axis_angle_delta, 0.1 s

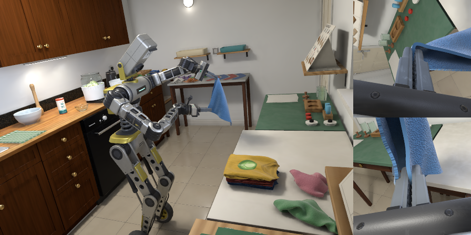R 495 134 998, 88 45 -17, 46 -89 1, 3. L 547 162 1196, 76 38 -53, -47 -24 -85, 3. Base. Camera 953 -1423 1501, -39 87 -31, 92 36 -14

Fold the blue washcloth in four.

right position: -0.3 -0.4 0.1; rotation: -0.69 0.23 0.69 2.2; gripper: 0.0
left position: -0.3 0.2 -0.2; rotation: -0.73 0.49 -0.49 2.1; gripper: 0.1
base: 0.0 0.0 0.0
